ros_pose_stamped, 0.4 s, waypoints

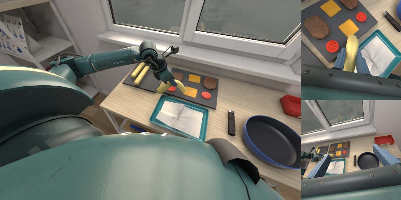R 302 -305 1386, 85 27 -46, 27 -96 -5, 110. L 494 150 1001, 42 -43 -80, -71 -70 1, 25. Base. Head 31 52. Camera 93 39 1367, 52 32 -79, 52 -85 0
right_pose: {position: {x: 0.3017, y: -0.3053, z: 1.3857}, orientation: {x: -0.847, y: -0.105, z: -0.512, w: 0.094}}
right_gripper: {position: 0.1100}
left_pose: {position: {x: 0.4944, y: 0.1504, z: 1.0007}, orientation: {x: 0.877, y: -0.364, z: 0.290, w: 0.125}}
left_gripper: {position: 0.0254}
base: {forward: 0.0000, left: 0.0000, turn_left: 0.000}
head: {pan: 0.549, tilt: 0.909}

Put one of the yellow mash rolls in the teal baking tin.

right_pose: {position: {x: 0.3015, y: -0.3052, z: 1.3855}, orientation: {x: -0.847, y: -0.105, z: -0.512, w: 0.094}}
left_pose: {position: {x: 0.4541, y: 0.1083, z: 1.0011}, orientation: {x: 0.808, y: -0.495, z: 0.271, w: 0.170}}
left_gripper: {position: 0.0242}
base: {forward: -0.0001, left: -0.0002, turn_left: 0.000}
